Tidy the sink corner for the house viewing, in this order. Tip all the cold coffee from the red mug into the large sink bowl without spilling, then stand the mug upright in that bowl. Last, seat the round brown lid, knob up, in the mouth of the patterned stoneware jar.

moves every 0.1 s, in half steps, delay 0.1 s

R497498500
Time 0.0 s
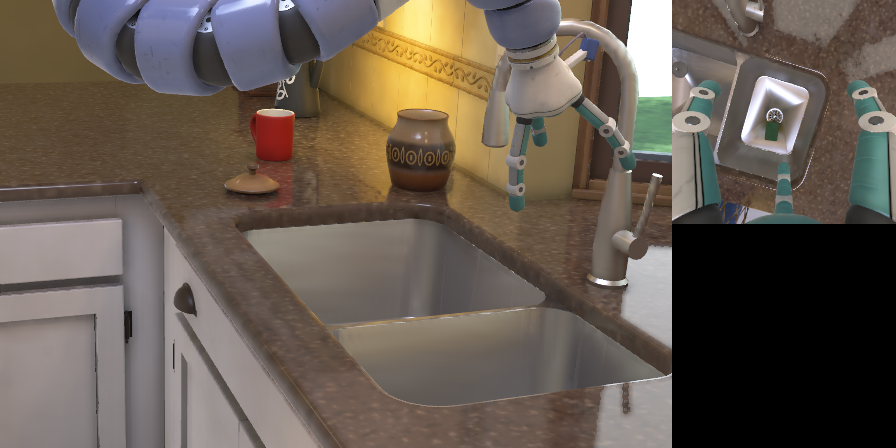C518 R570585585535590525516520403142t500418647i571541647m429541647e487539542

R497502500
R497510500e502512501
R497522500e502526501
R497534500e502540501
R499546502e502550501
R499558502e500558503
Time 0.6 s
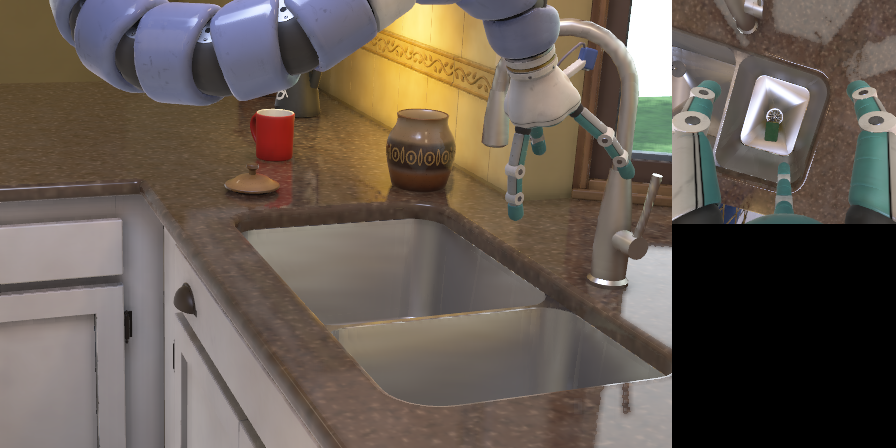C518 R570588585535590525516520403142t500418647i571541647m429541647e487543542

R497564500e499564504
R497562500e500562503
R497556500e500558503
R497552500e502554501
R497550500e502554501
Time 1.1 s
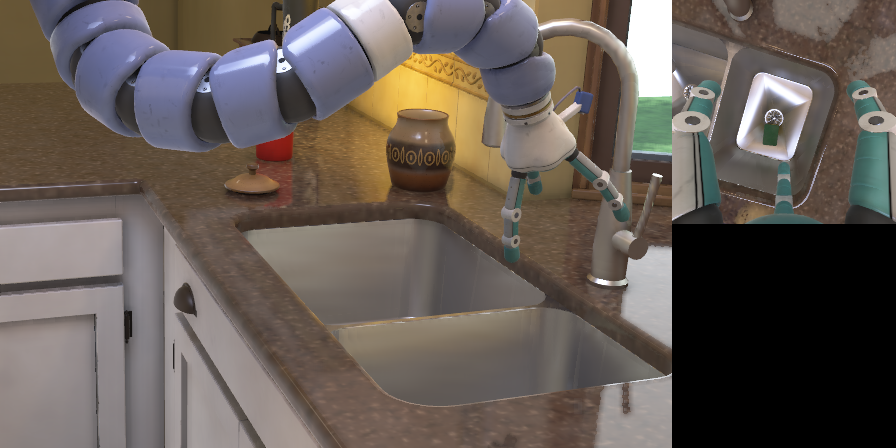C518 R570602585535590525516521404142t500418647i571541647m429541647e487556542

R497550500e502554501
R498550499e502554501
R498550499e502552501
R497548500e502552501
R497548500e502552501
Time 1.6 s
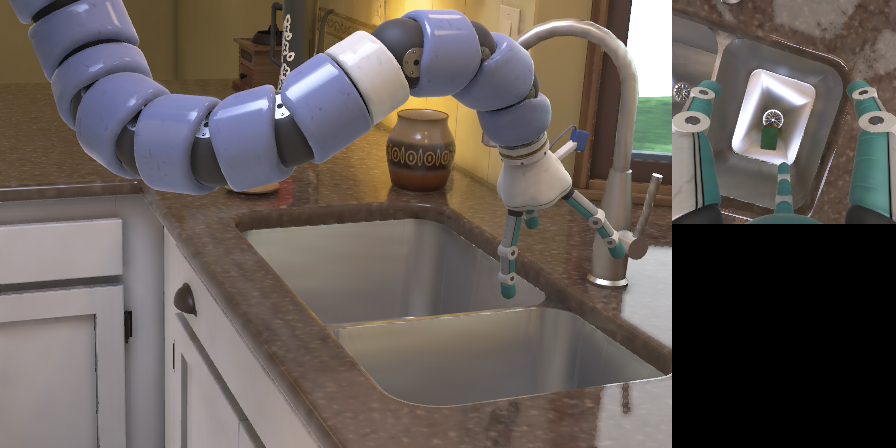C518 R570614585535590525516520404142t500418647i571541647m429541647e486568542

R497550500e502552501
R497546500e502550501
R499546502e502550501
R499546502e502550501
R498542499e503548500
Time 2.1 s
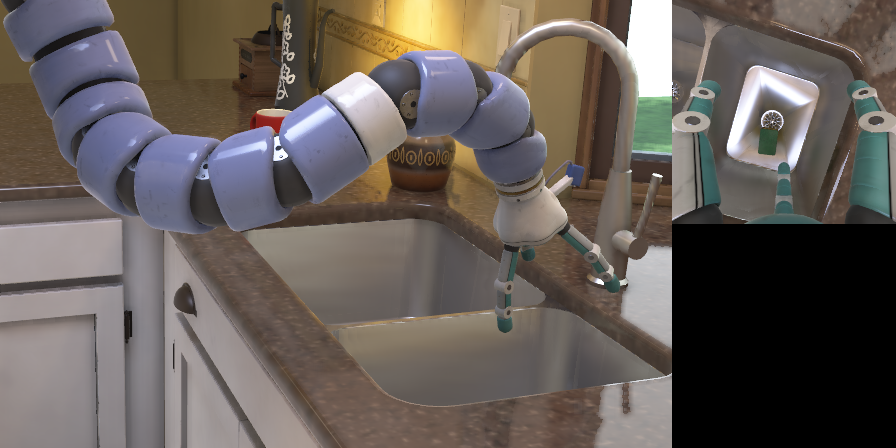C518 R570625585535590525516520404142t500418647i571541647m429541647e486579542

R497532500e504542498
R497518500e503528500
Re504512498
R498502499
hold
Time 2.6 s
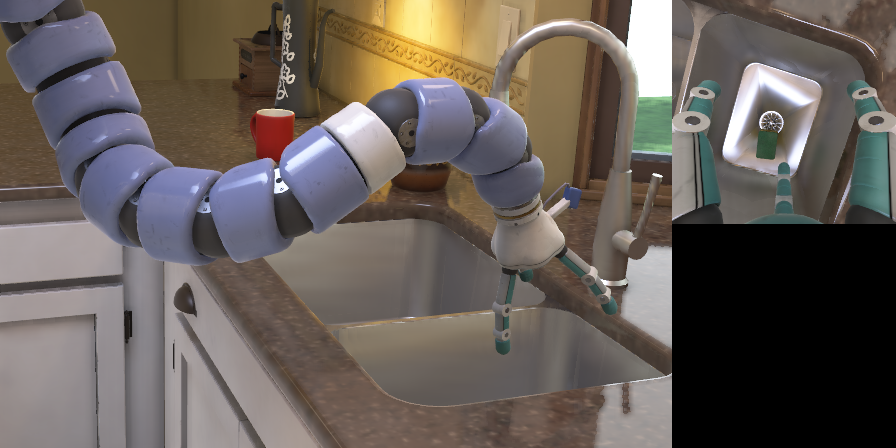C518 R570632585535590525517520404142t500418647i571541647m429541647e487586542

hold
hold
hold
R486500519500496500500t500512500i490494500m510494500
R470500540501492498500
R451502568501488498500t500510499i491495499m509495499
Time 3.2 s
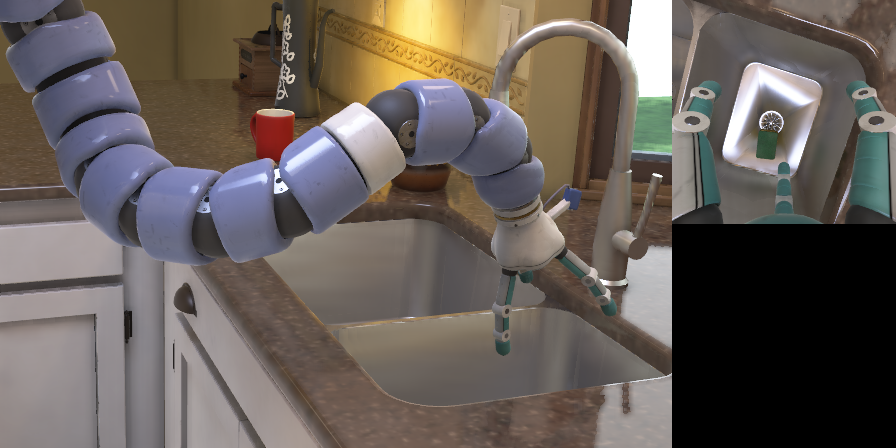C518 R570632586535590525517520404140t500422647i568539647m432539647e487587542

R438502586504484498500t500503501i494497502m506497502
R430498603504482498500t500498500i499499500m501499500
R430498610504480498500t500499500e486516532
R429498614503480500500t500502499e491512538
R430500617503478500500t500509501i489494501m511494501
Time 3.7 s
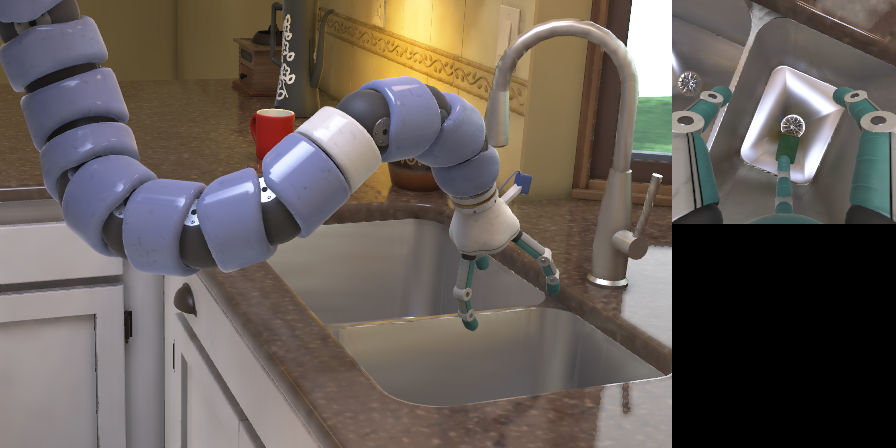C518 R557632605534589530528521406121t500429647i559534647m441534647e482590547

R434498618503480500500t500501500i500501500m500501500
R436496622504480498500i502502499m498502499e502496547
R438494623504480498500t500497499e508486549
R440494620503480500500e512492557
R442492621503480500500e514504568
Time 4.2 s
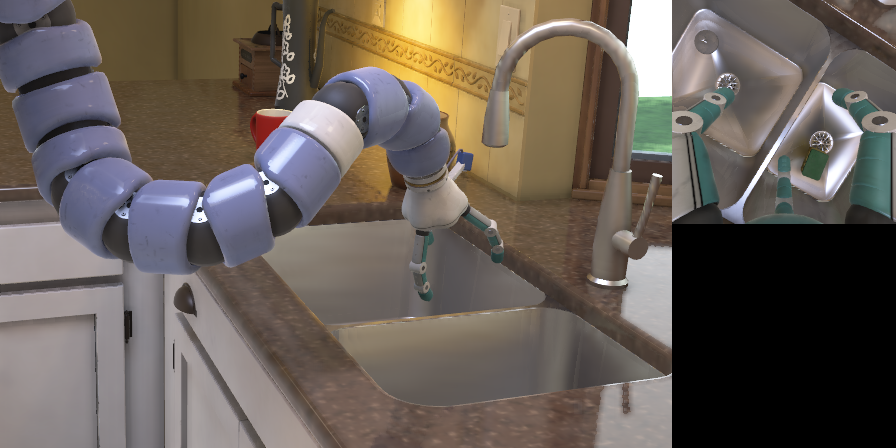C518 R542632632530588536542522412118t500432647i558534647m442534647e481591558

R445492624501480498500e516508579
R446490625502480497500e515508584
R448488626502482497500e514504588
R449486624501482498500
R451486626501482498500
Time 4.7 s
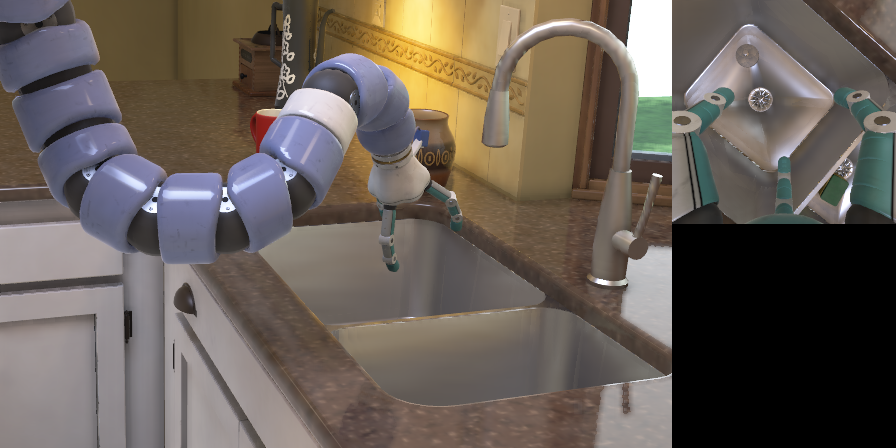C518 R530631659525588541555522420119t500432647i559534647m441534647e485592575

R452484627500482497500
R454484625500482497500
R454482625500482497500e508492606
R456484625500484497500e505488606
R456482625500484497500e502488611
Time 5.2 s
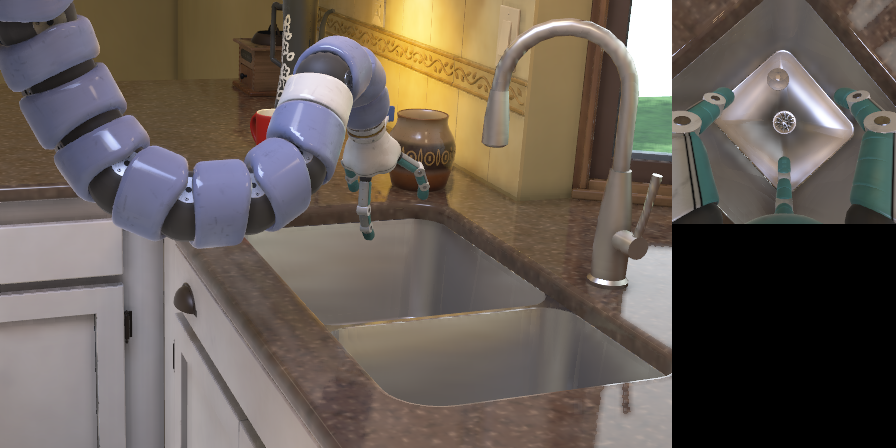C518 R520628688520587544566521428119t500432647i559534647m441534647e487591599

R456482625501484498500e498490613
R455478626501484498500e492488614
R456478625501484498500e489484614
R456476625500484497500
R455476624500484497500
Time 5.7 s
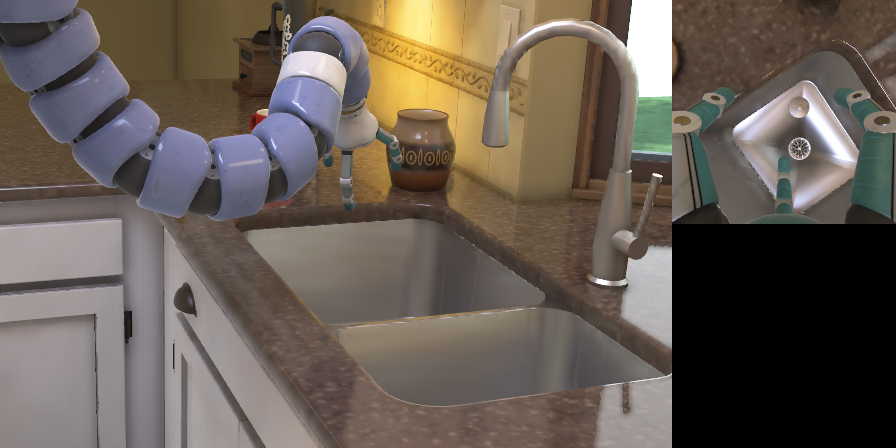C518 R511624717515587546575521437119t500432647i559534647m441534647e487588625

R455474624501486498500
R455470624501486498500
R456472622501486498500
R453472622501486498500
R450470623501486498500
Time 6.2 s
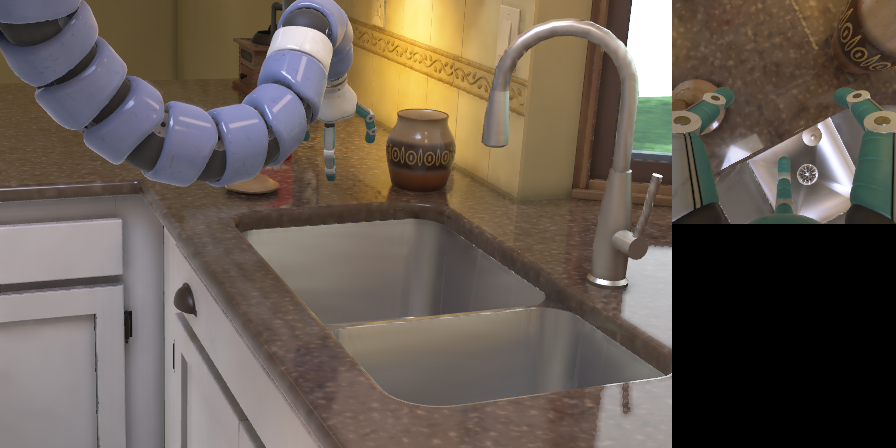C518 R501619745509588547582520447119t500432647i559534647m441534647e480583652

R449470622500486500500
R448468619502486501500
R447466618503486500500
R445466616503486500500
R442466614502488501500
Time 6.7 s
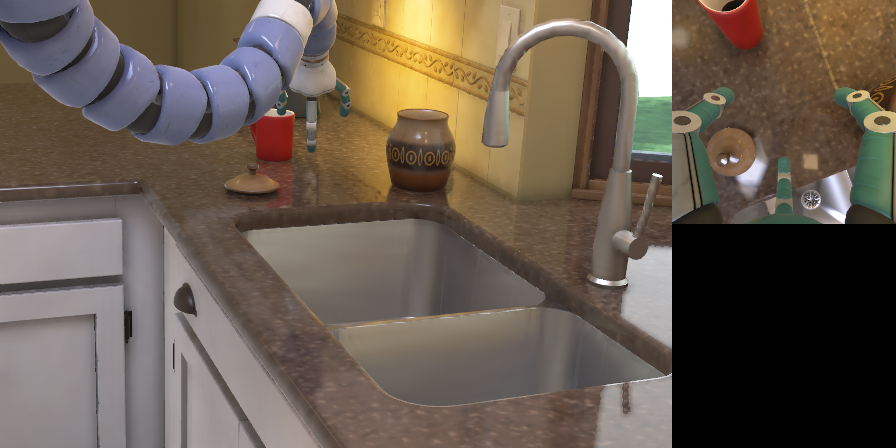C518 R490613772502588548587522457119t500432647i559534647m441534646e469575680

R441464608503488502500
R444468598504490501500
R454470578503492500500
R465478556503494500500
R479486532
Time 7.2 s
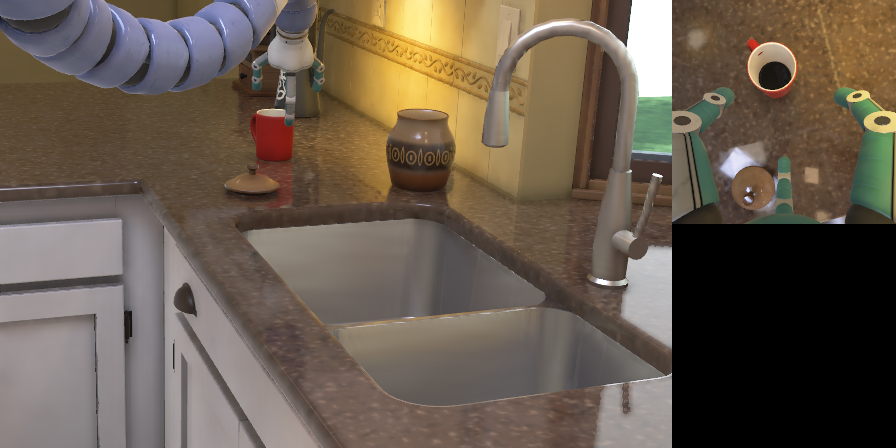C518 R477607796495587549591525465120t500432646i559534647m441534646e456561702

hold
R500496500
hold
hold
hold
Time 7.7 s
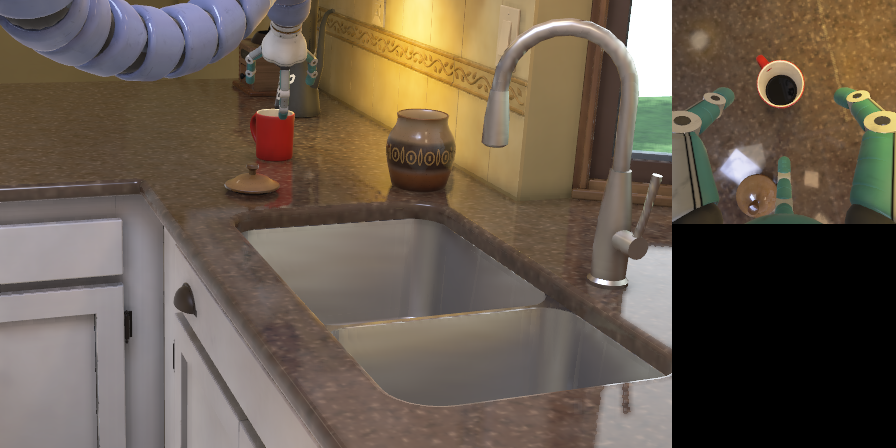C518 R475605800494587550591525467120t500432646i559534647m441534646e454559705

hold
R498496499
R497496498
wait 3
R494516511
R492536524t500502500i499499500m501499500
R487560538t500507501i493495501m507495501
R485572544t500505500i496497500m504497500
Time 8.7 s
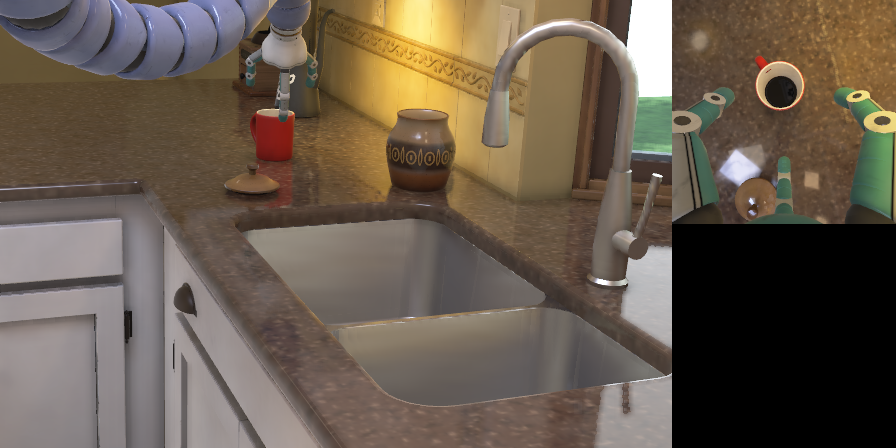C518 R475608802494587550591525467119t500433646i558534646m442534646e453559706

R484574548t500503500i496498500m504498500
R486574545i497499500m503499500e493490542
R485560536t500501500i496498500m504498500e501486538
R490544527t500502500i497498500m503498500e507474530
R489526514t500504500
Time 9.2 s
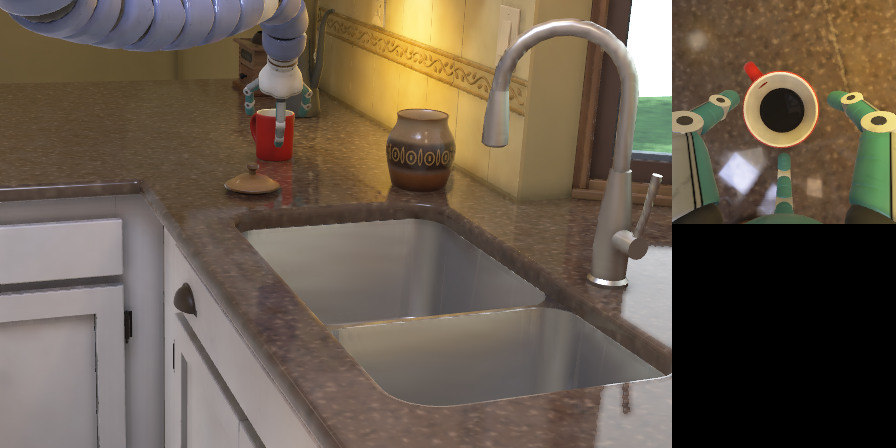C518 R473624812494587549591525467105t500438647i552530647m448530647e450556716

Rt500505500i494496500m506496500
R496500499t500510500i487492500m513492500
Rt500502500i497498500m503498500
Rt500509500i489494499m511494499
Rt500518498i478487495m521488495
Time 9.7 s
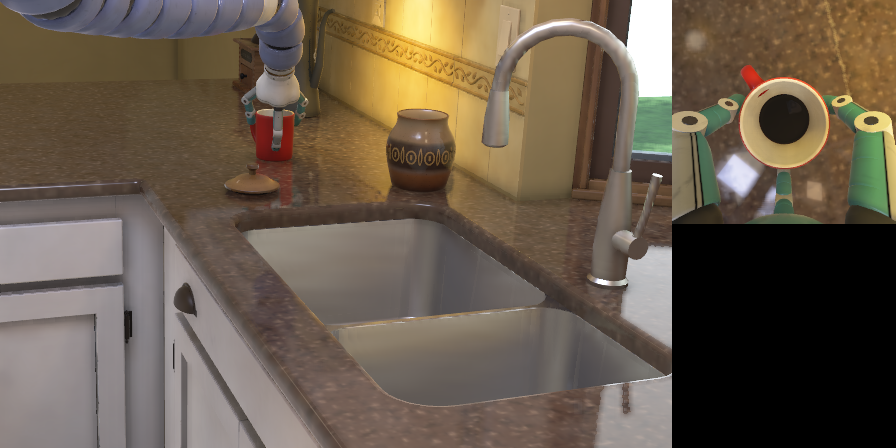C518 R472628814494587550591525467085t500447647i543525647m458524647e450554718

R497498498t500528494i466481489m532481489
R496496499
R494488495500500500500i468481489
R491472488m529483490
R486458482500500500500m530484490
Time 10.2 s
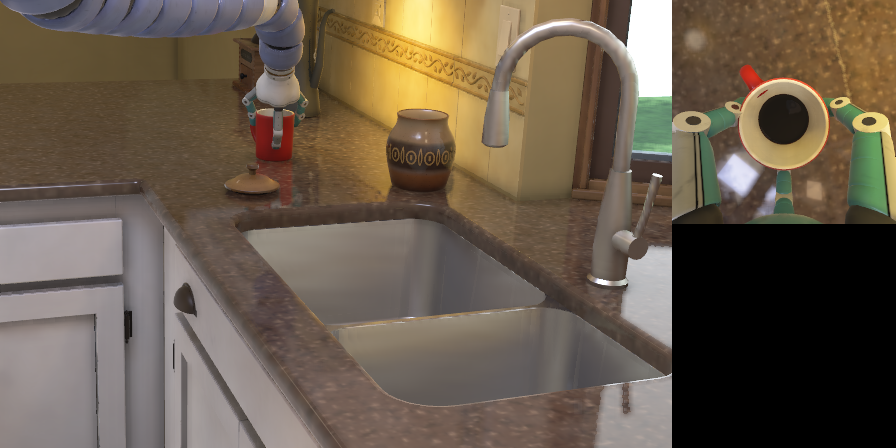C518 R472628814494587549591525467075t500453646i540524646m462522646e450554718

R483444472496500499500i470479489m529486490
R476442465493500500500
R473434460493500500500
R468426453491500498500
R468422449490500500500i470478488
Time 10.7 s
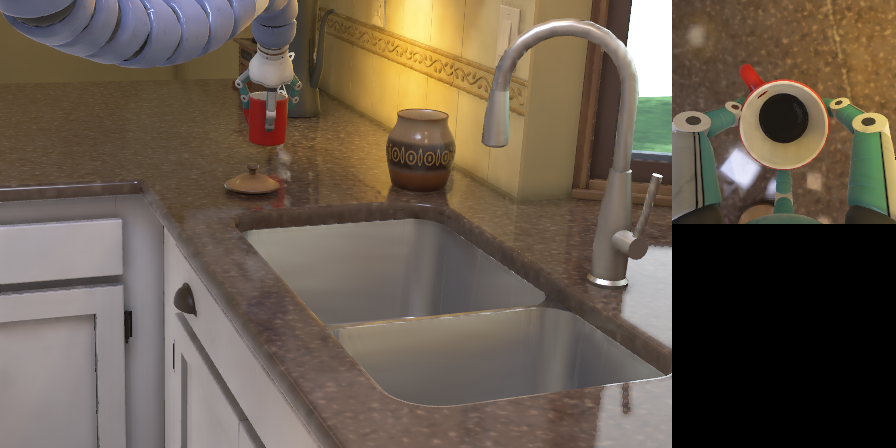C518 R468617808495588547591523466074t500453646i539525646m463521646e447560712

R472428457491500498500
R478446469493500500500
R486468482
R494484491
Ri470478488m529487490
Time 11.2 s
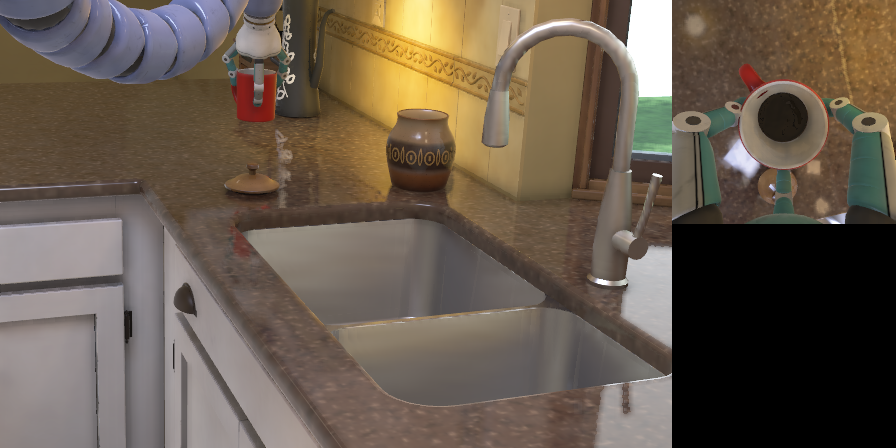C518 R463604799496591542591520465074t500453646i539524646m463521646e446558709

hold
R497494498
hold
hold
R496496499i470477488
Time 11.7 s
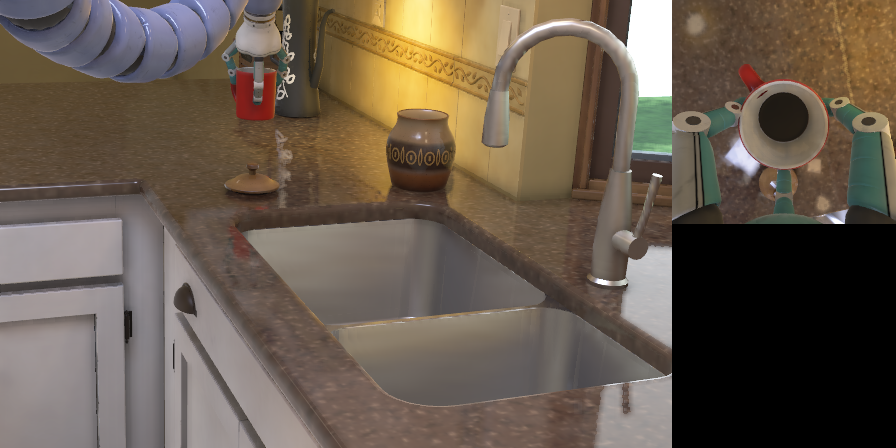C518 R463603799496591541591520465074t500453646i540524646m463521646e446558709

hold
R496494499
hold
hold
R497496498
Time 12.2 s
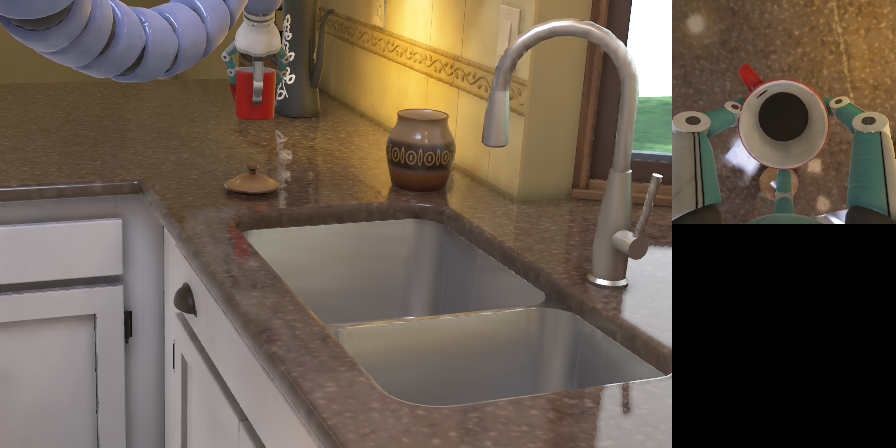C518 R462603799496591541591520465074t500453646i540523646m464521646e446557709

hold
R504498485
R517500468
R536504442497498500500
R554506418
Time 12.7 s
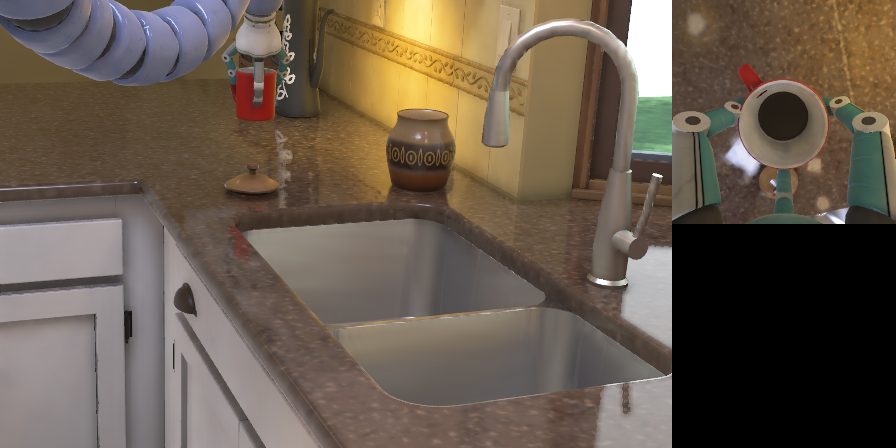C518 R463603797496591541591520465074t500453646i540523646m464521646e447559707

R564510401496498499500
R567510390496498499500
R570514387494496501500e580528413
R571510388494496501500
R572514387
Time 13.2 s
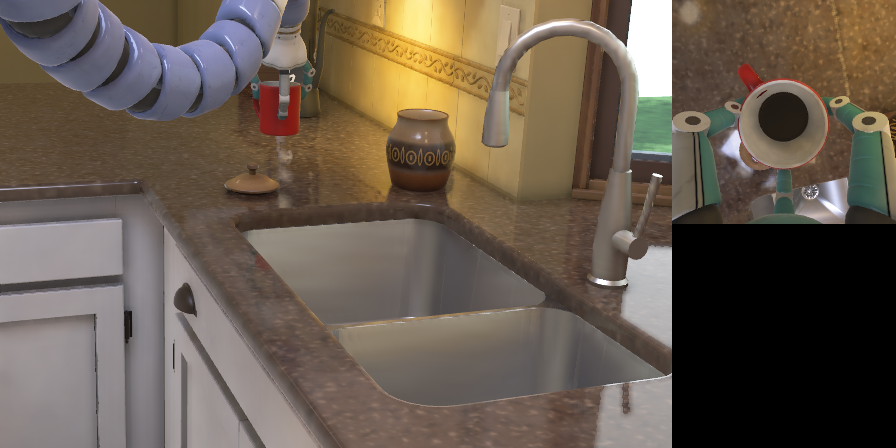C518 R477606776496592539592519466074t500453646i540523646m464521646e463568691

R571512388494498501500
R571510388494498501500
R570510387494496501500
R570512387494496501500i470477488m527488491
R568514389494496501500
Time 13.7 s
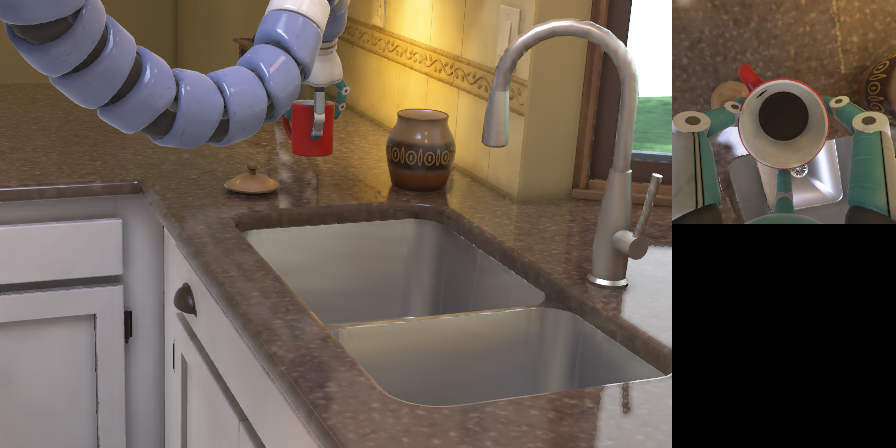C518 R493610751496593535593517467074t500453646i540523646m464521646e479573670

R571512388494498501500
R571510388494496501500e553472392
R571514388494492498500
R572518387490482493500
R571524388487474488500
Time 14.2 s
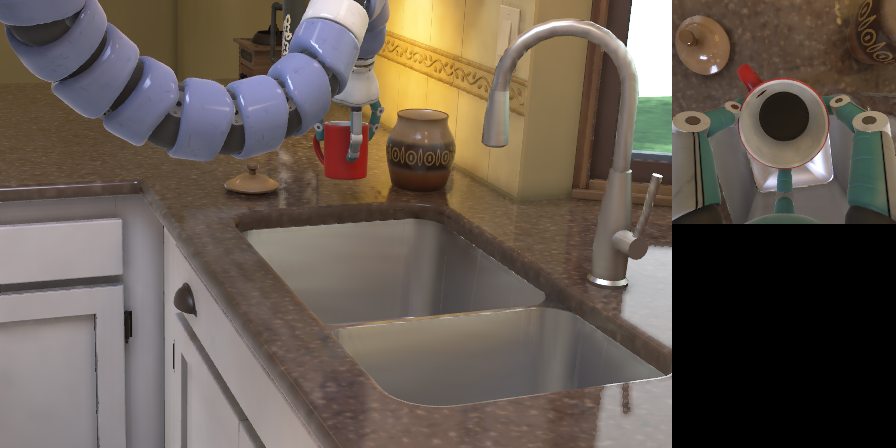C518 R509614727495595532594516469074t500453646i541523646m465522646e492572648

R560528410486466485500
R547530430486462482500
R540530443486460482500i469478488m525487491
R533528452487460480500
R530528457487460480500
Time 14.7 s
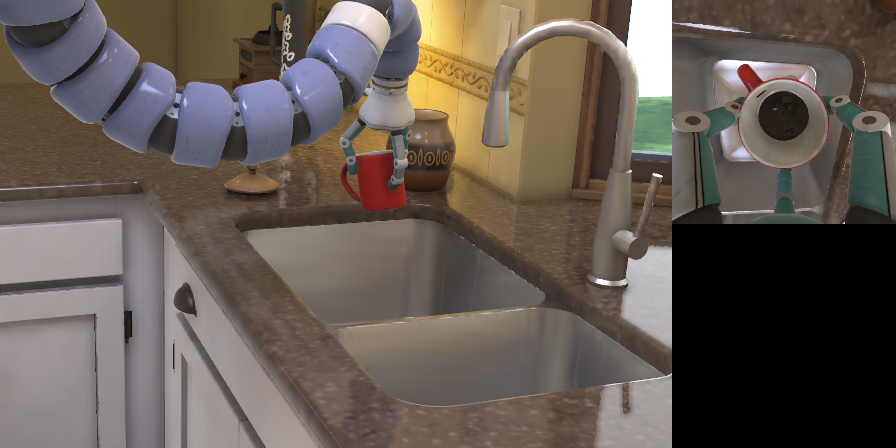C518 R523621707499598521600503493074t500452646i541522646m465522646e496572636

R527528460487460480500
R526528462486458482500
R526528462486458482500
R526528462487460480500i468478487m524487491
R524528461487460480500
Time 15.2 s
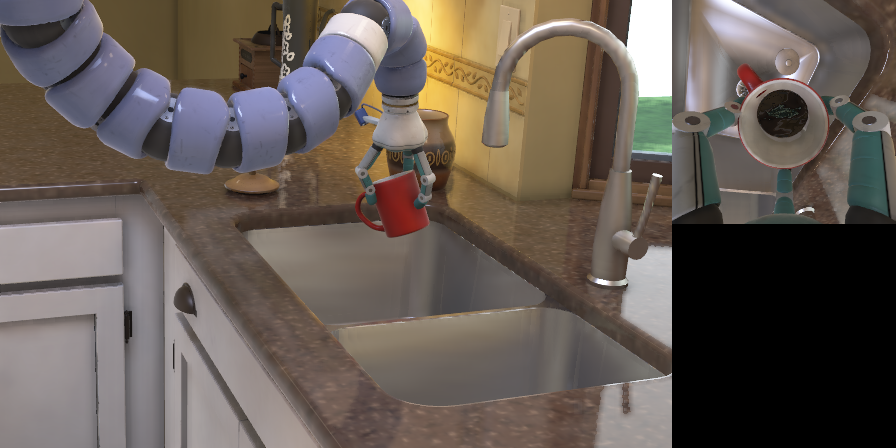C518 R530629698508599513596489525074t500452646i541522646m465522646e495575633

R526528462487460480500
R526528462487460480500
R527528460487460480500
R524528461486460479500
R524528461487460478500
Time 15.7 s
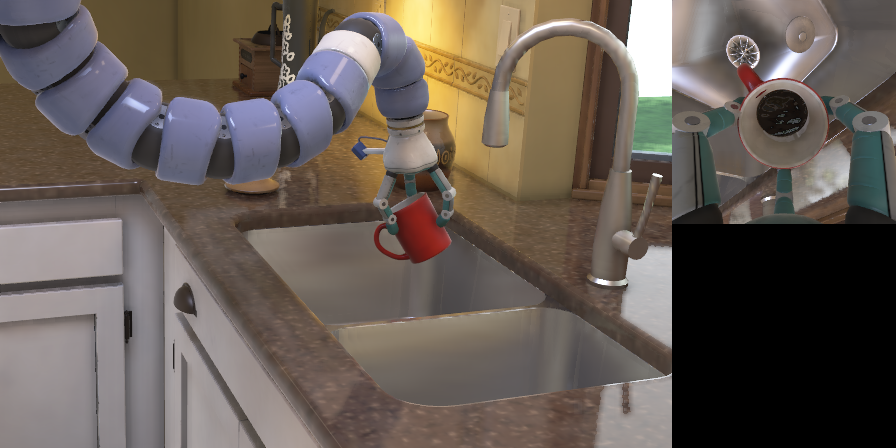C518 R537636689519598507581480555074t500452646i541522646m465521646e493580627

R524524465488462476500t501523495i467478487m523487492
R522522464488464473500
R515518466488468469500
R508508476492476464500e465566464
R496500485496486459500e453580472
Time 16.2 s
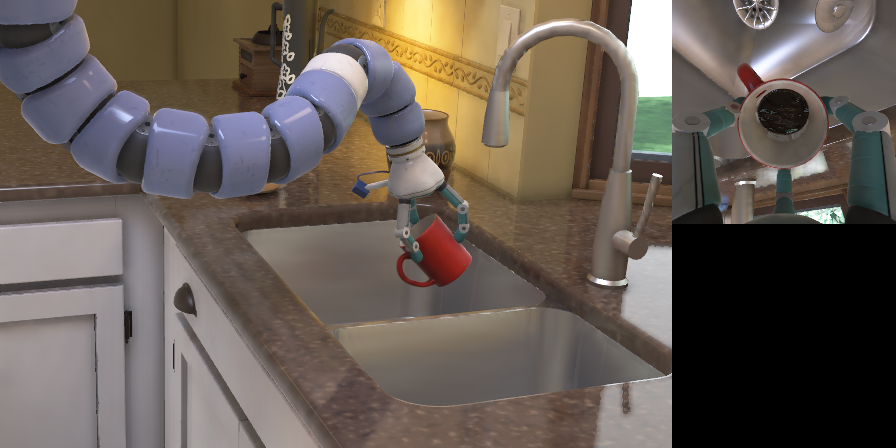C518 R544643681536593505557473578074t500452646i541523646m465520646e489584618

R492490491501494456500e447578478
R486482499503498452500t501524495m521489493e441560476
R483482500503500452500e441552478
R481480498503500452500e442552481
R481472498503500452500e442552484
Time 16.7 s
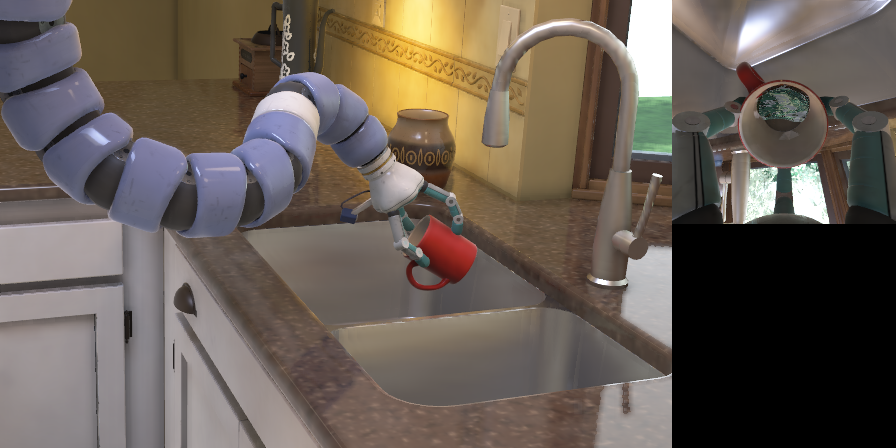C518 R543641680564576507541458581073t500452646i541523646m466520646e478599612

R478464499502500454500t501524495i467477486m520489493e449540484
R478456499502500454500e452536487
R477454498502500451500e456536489
R478450499502500451500e461532488
R476450499502500451500t501524495i468478487m519489494e462538491
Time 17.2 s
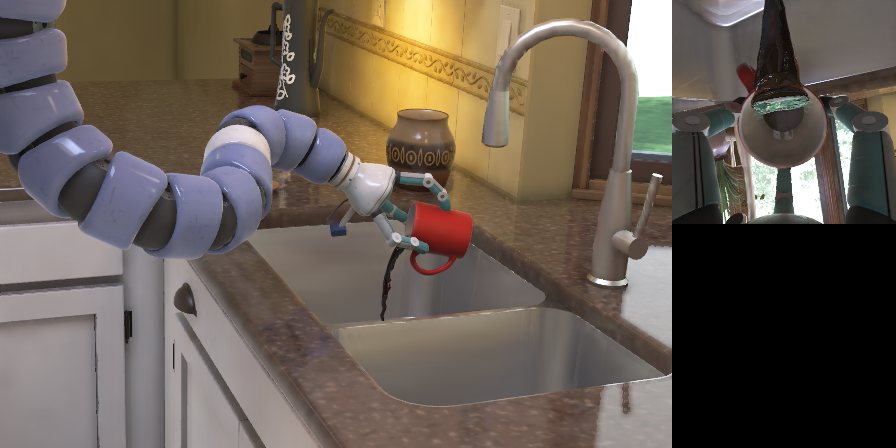C518 R540633679587549508523445580073t500452646i541523646m466520646e466608609

R477454498503500452500e469536494
R477456498502502454500e472534494
R478462496501502456500t501524495i467477486m519490494e475536496
R480468497502500461500e480536497
R482472501502500467500e486528499
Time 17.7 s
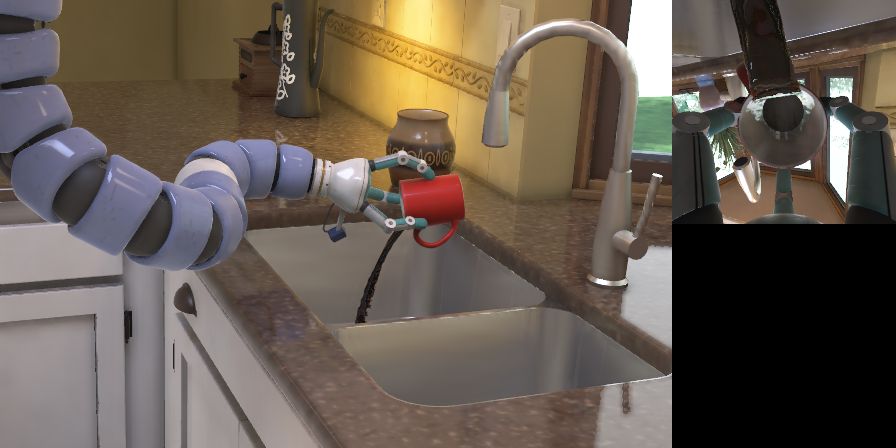C518 R536623679599515508502440580073t500452646i540523646m466520646e459616607

R486482499502500477500t501524495i469477487
R491490498
hold
hold
Rt501525495i468477487m518490495
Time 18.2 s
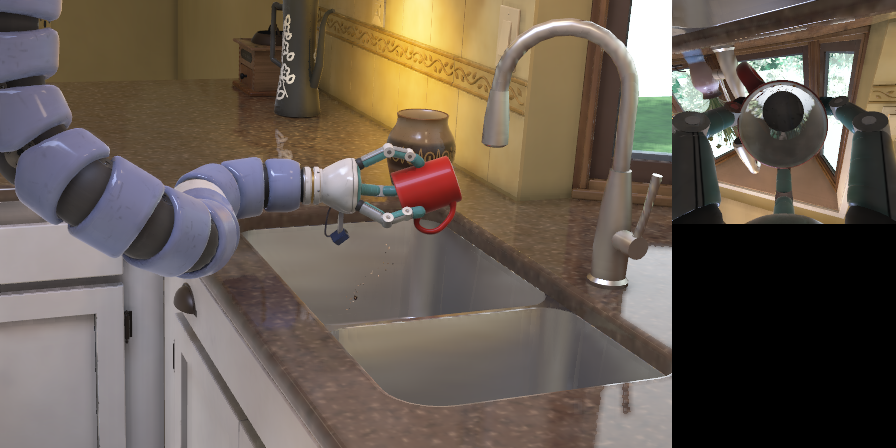C518 R533619679600499509493439579073t500452646i540522646m466520646e457620607

hold
hold
R498500496509506502500
R499504494520514507500
R499510494534524515500
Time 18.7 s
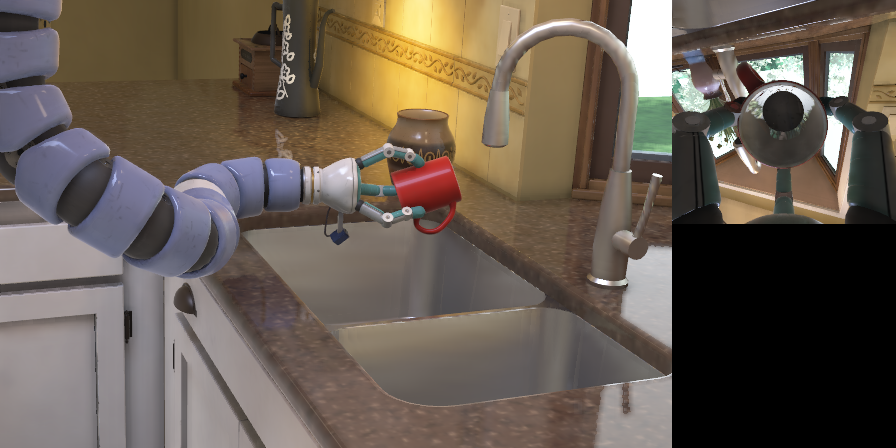C518 R533619679600500508494438578073t500452646i540523646m465520646e457620608

R499512494543530520500
R500514493552534521500
R503514490553538522500t501525495i468476486m517491495
R503516490555538524500
R502514491556538525500
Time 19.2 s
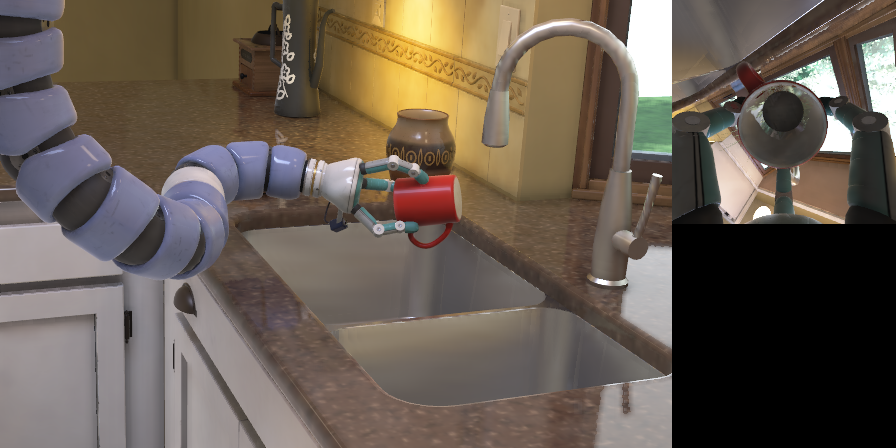C518 R534623676598515488519417553073t500452646i540522646m465520646e452623621

R502516487556538525500
R503512490556538525500t501525495
R504516488555538524500
R504514488555538524500
R504516485555538524500
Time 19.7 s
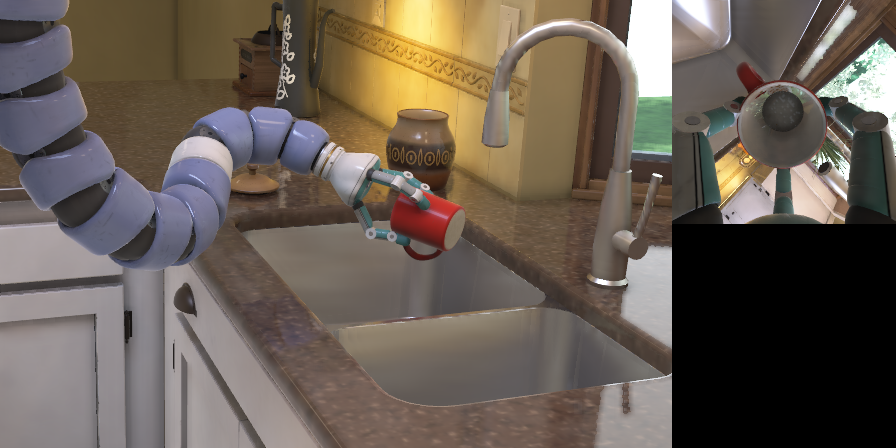C518 R535628674586543473545411505073t500452646i540522646m465519646e449621637

R504514485555538524500
R506514485555538524500t501525495i469475486m517493495
R505514484555538524500e511474536
R505516484556538525500e508474533
R505516484556538525500t501525495i470475487e508472529
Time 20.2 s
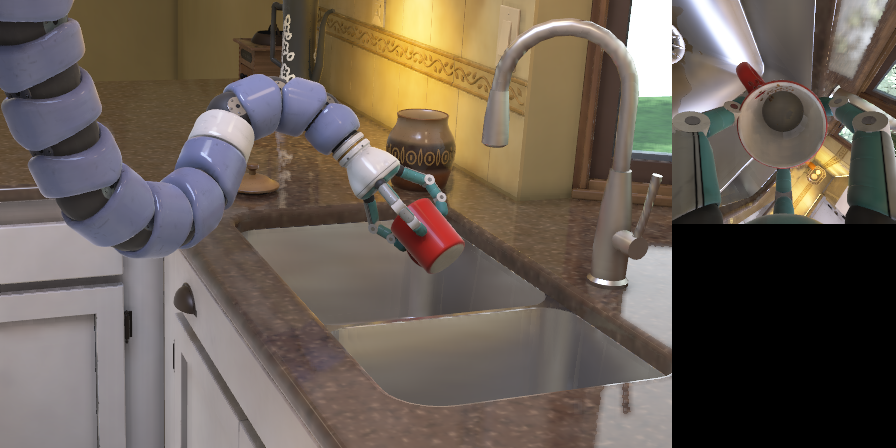C518 R536634670567569474555430454073t500452646i540522646m465519646e452616645

R505518484556538525500
R506524482555538524500
R504536481555538524500
R504548481554538525500
R504564481550534523500e514506468
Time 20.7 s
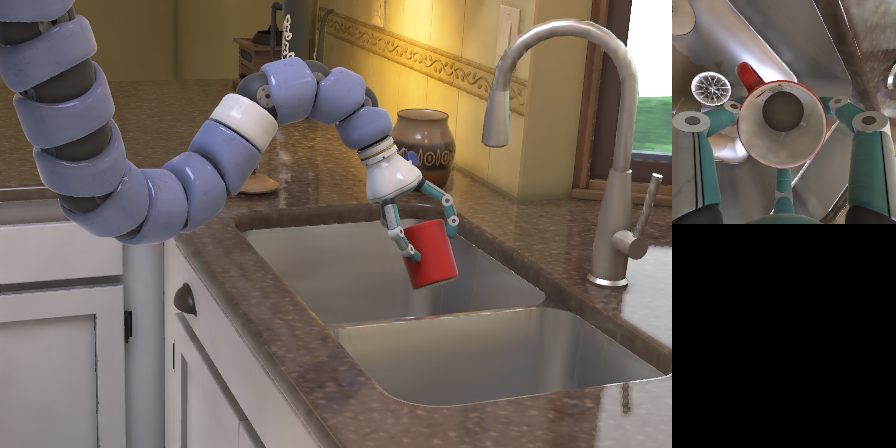C518 R537640667546588492545469416073t500452646i540522646m465520646e454610648

R504576481547532520500
R504592481544528518500t501526494i471475487
R504608481538526516500
R500618483530520513500
R499618484524516508500t501526495i472475488
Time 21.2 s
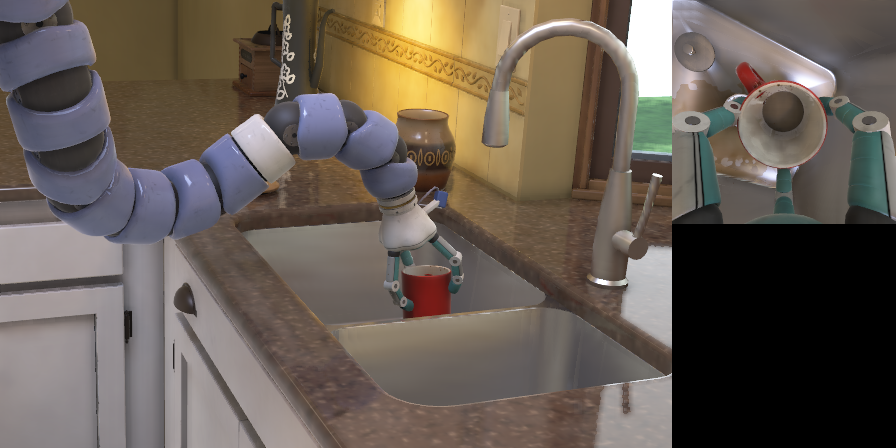C518 R539660664531594515524507403073t500452646i540522646m465520646e455614641

R499602492516510505500
R498578493
R495558496
R494540498
R497524498501500498500
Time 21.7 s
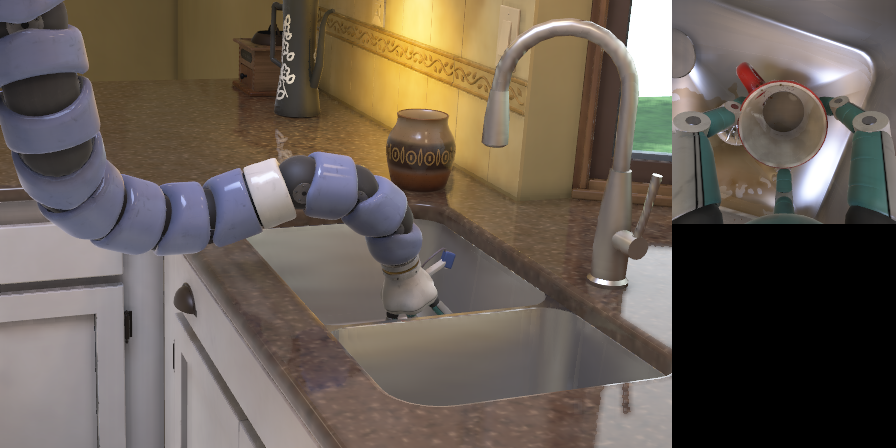C518 R539682663528593523516520403073t500452646i540522646m465520646e454622635

hold
hold
Rt501524495i473475489m516492496
hold
Rt501523495i472478489m514493496
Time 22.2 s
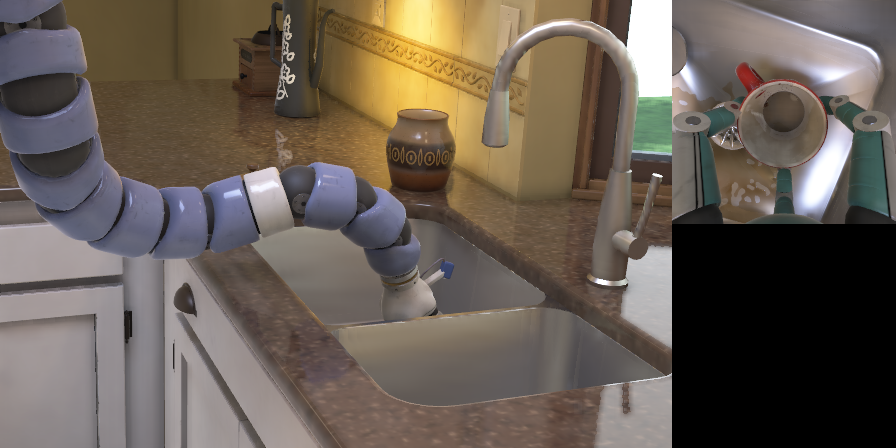C518 R539685663529593524516520403073t500452646i541522646m466520646e454623634

Rt501511499i486488497m507496499
Rt500499500i499500500m499500500
Rt500498500i502501500m498501500
Rt500496500i503502500m496502500
R498500499t500490500i509506500m485509500
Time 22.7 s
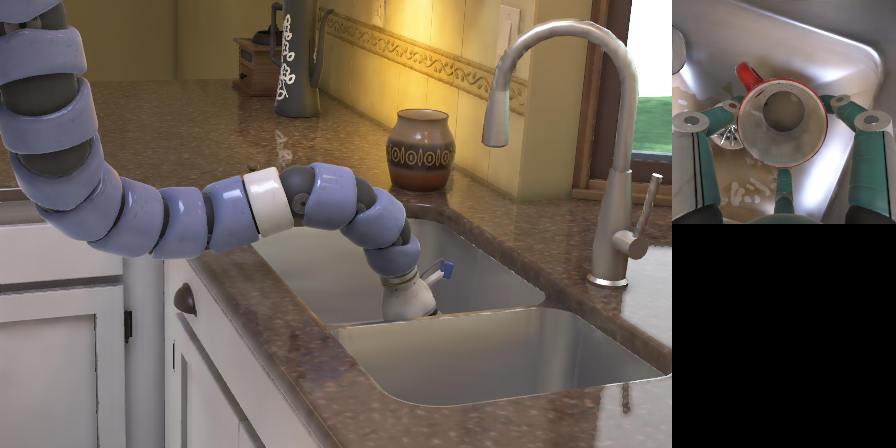C518 R539685662529593524516520403077t500449646i543523646m465521646e453623634

Rt500490500i509507500m486508501
Rt500496500i505505500
R497498500t500501500i500502500
hold
hold
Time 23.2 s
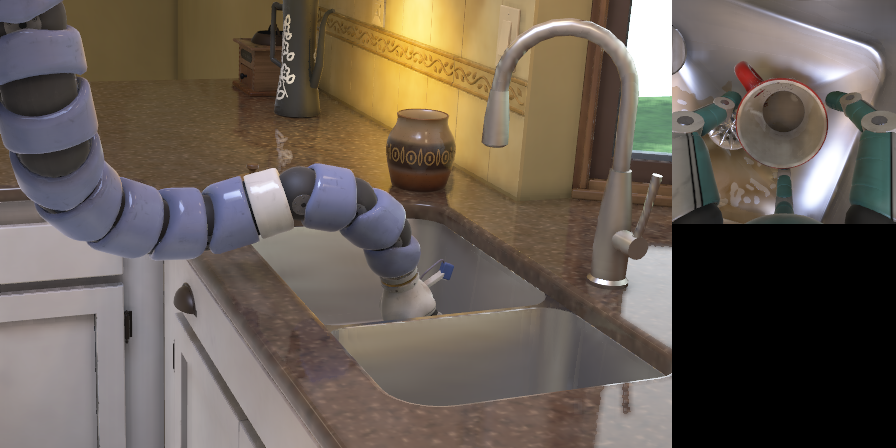C518 R539685662528593524516520403101t500441647i551529646m451529647e453623634

R495484496
R487464490
R478436486
R470410483500498500500t500502500i499499500m501499500
R464396495498496499500t500513500i489493500m510494500
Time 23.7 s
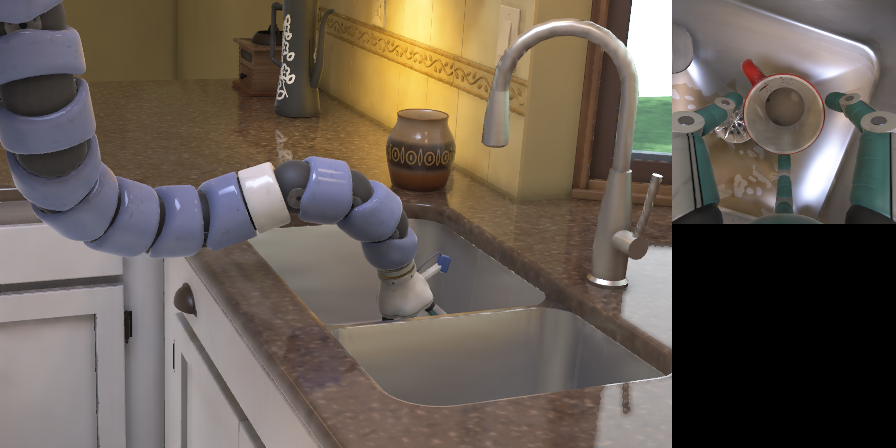C518 R537680661528593524516520403100t500442647i550529646m450529647e452622635

R455390516497492498500
R446392542498488496500i489494500m510494500e468454546
R444394558496486495500t500508500i490494500m510494500e456436572
R441400566496486495500t500511500i490494500m510494500e447420590
R440402570496484495500t500512500i490494500m510494500e441406598
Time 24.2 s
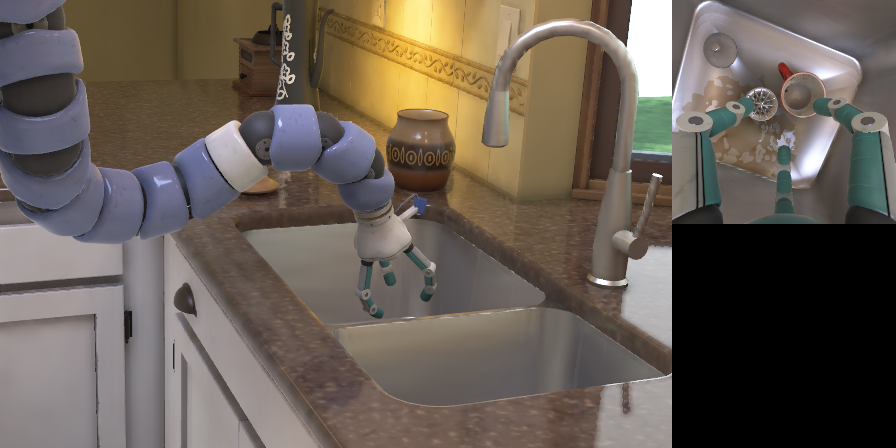C518 R527657666529592525523519404071t500456647i537522646m462522647e444613642

R439406572496482495500t500505500i497499500m503498500e436398595
R436408572495480494500t500508498i490494497m510494497e432392591
R434412578494478491500t500504500i496498500m504498500e430404577
R429422582494474491500t500509498i489494497m512493497e426422562
R422436587493470490500t500499501i501501501m499501501e421442548
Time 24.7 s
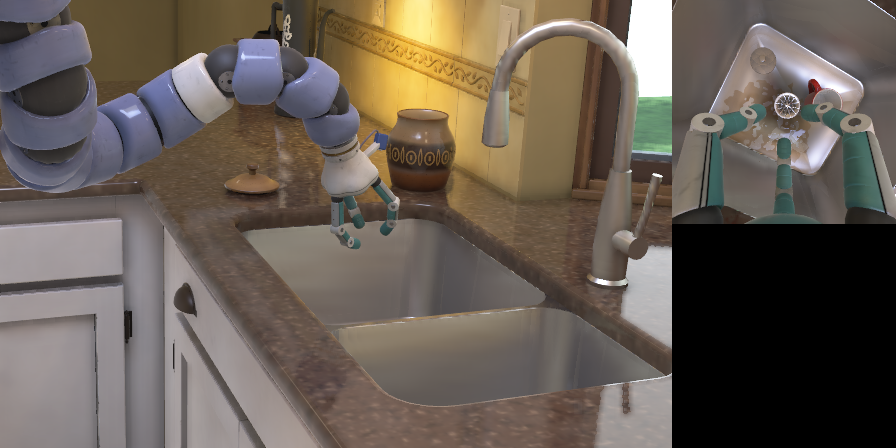C518 R514636682531591527537515408043t500470646i525514645m475515645e429591662

R420446590492464487500t500507498i491495497m509495497e422452541
R418454593492460484500t500497501i504502502m495502502
R416466595492456484500
R414476598493454482500m494503502
R414484598492452481500
